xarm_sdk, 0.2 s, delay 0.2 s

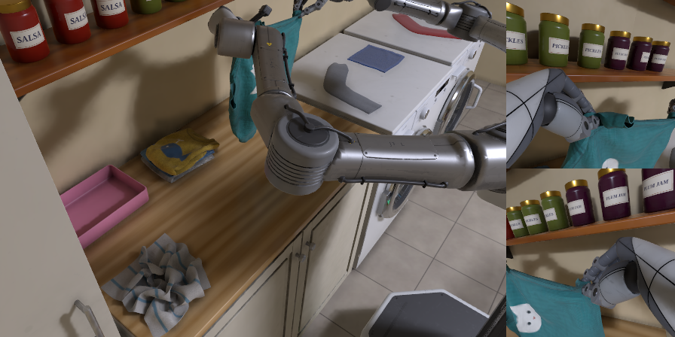R 775 -88 399, 13 80 -58, 94 8 32, 0, tips 19 51 132, 26 62 136, 7 57 135, -11 52 132. L 768 184 440, 17 -75 -63, -94 6 -33, 0, tips 19 -50 131, 18 -65 136, 5 -60 134, -11 -57 132. Base. Camera 54 969 915, 49 -56 -67, -76 -65 0
right.set_servo_cartesian([774.5, -88.4, 398.6, 150.9, -48.3, 117.3])
right.set_gripper_position(0)
right.move_thumb(18.7, 50.6, 132.0)
right.move_index(26.3, 61.6, 136.5)
right.move_middle(7.0, 57.2, 134.9)
right.move_ring(-10.9, 52.2, 131.6)
left.set_servo_cartesian([767.8, 184.0, 439.7, -152.8, -44.6, -113.2])
left.set_gripper_position(0)
left.move_thumb(18.7, -49.9, 131.2)
left.move_index(18.0, -65.2, 135.7)
left.move_middle(5.0, -59.9, 134.4)
left.move_ring(-11.2, -57.1, 131.6)
base.move(0.0, 0.0, 0.0)

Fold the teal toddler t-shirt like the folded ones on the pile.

right.set_servo_cartesian([802.4, -98.6, 380.5, 145.6, -46.8, 121.0])
right.move_thumb(22.7, 80.6, 114.0)
right.move_index(20.4, 35.8, 124.5)
right.move_middle(6.2, 48.0, 129.8)
right.move_ring(-10.9, 52.1, 131.6)
left.set_servo_cartesian([795.8, 174.2, 411.8, -148.0, -43.3, -116.1])
left.move_thumb(21.5, -77.8, 115.3)
left.move_index(21.1, -40.6, 125.4)
left.move_middle(5.4, -50.6, 129.8)
left.move_ring(-11.2, -57.1, 131.5)
base.move(-0.2, 0.1, 0.0)
